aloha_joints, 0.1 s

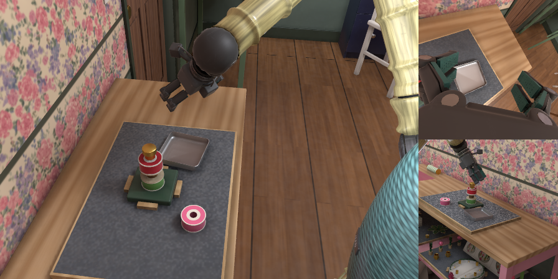R joints 152 27 48 118 -79 -83 -79, 665 -159 223, 43 -46 -78, -56 -81 17, 112. Torso joints 421. Camera 380 549 730, 23 -72 -66, -95 -32 2
[2.656, 0.473, 0.843, 2.054, -1.385, -1.442, -1.382, 1.00, 0.421]

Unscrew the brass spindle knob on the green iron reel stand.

[2.626, 0.499, 0.891, 2.048, -1.387, -1.378, -1.508, 1.00, 0.420]
